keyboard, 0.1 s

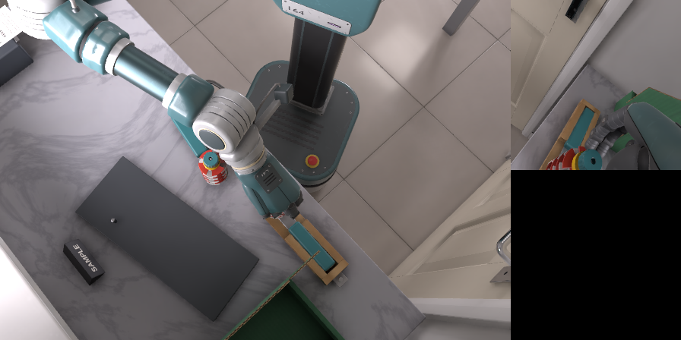R 36 842 176, 1 100 0, 68 0 -74, 22, tips 15 28 124, 24 65 125, 6 65 125, -10 40 66, -22 39 59. Camera 981, -1 97 25, 100 1 0

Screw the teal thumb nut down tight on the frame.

> f1 e7 x17 thumb 0 2 -1 index 0 -1 0
